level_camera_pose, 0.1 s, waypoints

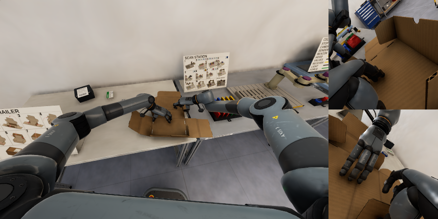R 118 620 529, -21 97 9, -91 -23 34, 31, tips 16 14 108, 27 77 109, 6 45 76, -13 40 67. L -18 650 452, 4 100 0, -100 4 4, 96, tips 17 13 122, 29 -104 124, 6 -107 124, -18 -107 121. Base. Head 4 50. Camera 666, 0 76 65, 100 0 0
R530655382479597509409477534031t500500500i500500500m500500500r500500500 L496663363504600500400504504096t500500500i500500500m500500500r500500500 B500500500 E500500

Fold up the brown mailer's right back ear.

R521660383480598508408479534028t501503499m500499499 L495665363504600499400504504087t500494502i500499500m500498501 E497500
